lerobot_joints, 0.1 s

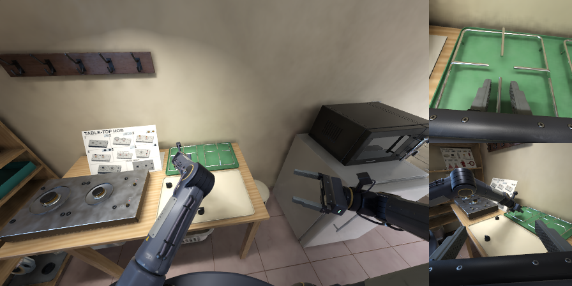R joints 59 7 13 113 58 93 44, 364 -278 314, 41 90 -12, 91 -41 3, 110. L joints -29 83 -68 68 98 19 128, 764 222 52, 74 15 -66, 19 -98 0, 30. Torso joints 500. Base. Camera 60 0 727, 79 1 -61, 2 -100 0
{"right_j1.pos": 59.2, "right_j2.pos": 6.9, "right_j3.pos": 12.5, "right_j4.pos": 113.1, "right_j5.pos": 57.6, "right_j6.pos": 92.6, "right_j7.pos": 44.2, "right_grip.pos": 100, "left_j1.pos": -29.2, "left_j2.pos": 82.9, "left_j3.pos": -68.0, "left_j4.pos": 67.9, "left_j5.pos": 98.2, "left_j6.pos": 18.9, "left_j7.pos": 128.1, "left_grip.pos": 27, "t1.pos": 499.8, "forward.pos": 0.0, "left.pos": 0.0, "turn_left.pos": 0.0}

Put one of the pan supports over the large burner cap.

{"right_j1.pos": 59.2, "right_j2.pos": 6.9, "right_j3.pos": 12.5, "right_j4.pos": 113.1, "right_j5.pos": 57.6, "right_j6.pos": 92.5, "right_j7.pos": 44.2, "right_grip.pos": 100, "left_j1.pos": -29.0, "left_j2.pos": 83.0, "left_j3.pos": -67.9, "left_j4.pos": 67.9, "left_j5.pos": 98.5, "left_j6.pos": 18.8, "left_j7.pos": 127.7, "left_grip.pos": 27, "t1.pos": 499.8, "forward.pos": 0.0, "left.pos": 0.0, "turn_left.pos": 0.0}
